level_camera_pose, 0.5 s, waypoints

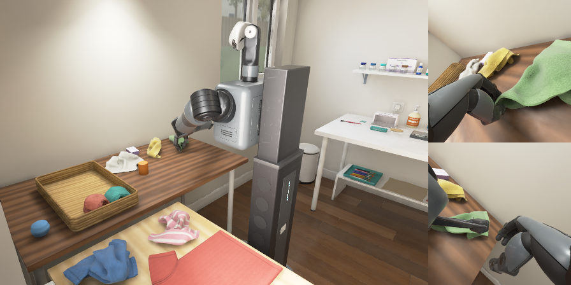R -85 513 1665, 0 100 -1, -82 1 57, 40, tips 17 18 124, 26 76 124, 6 75 125, -15 75 121. L -188 614 1508, 0 100 1, 98 0 22, 0, tips 18 -43 121, 25 -59 124, 6 -58 123, -13 -55 121. Base. Camera 1378, 1 36 93, 100 -2 0
R479628666500600499418501557040t500500500i500500500m500500500r500500500 L453653627500600501598500522000t500500500i500500500m500500500r500500500 B500500500

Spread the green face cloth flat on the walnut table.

L452649624500600501600500503000t501492497i499509497m500502499
